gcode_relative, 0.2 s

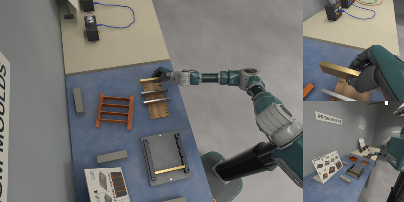R 132 -737 114, 54 -25 -80, -42 -91 0, 9, tips 15 33 124, 21 57 126, 4 57 125, -12 56 122, -28 65 109. Base. Camera 645 -264 1294, -32 -28 -91, -79 61 8

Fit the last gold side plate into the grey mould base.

G91 G1 X21.4 Y37.6 Z4.3 A-0.1 B0.2 C0.0 S0.0
M100 (thumb) 1.0 0.5 -0.4
M100 (little) 0.1 -1.3 0.0
